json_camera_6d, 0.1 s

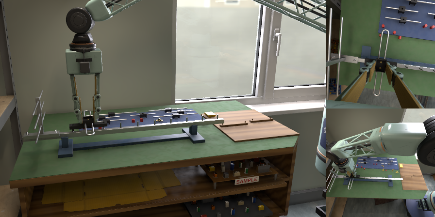R -278 25 1161, 0 96 30, 96 -8 26, 39. Base. Camera 1293, 0 -96 -29
{"arm": {"position": [-0.278, 0.025, 1.161], "rotation": [-0.268, -0.286, 0.920, 0.963, -0.075, 0.257], "gripper": 0.039}, "base": [0.000, 0.000, 0.000]}

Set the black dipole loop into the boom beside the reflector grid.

{"arm": {"position": [-0.277, 0.041, 1.163], "rotation": [-0.268, -0.283, 0.921, 0.963, -0.074, 0.257], "gripper": 0.030}, "base": [0.000, 0.000, 0.000]}
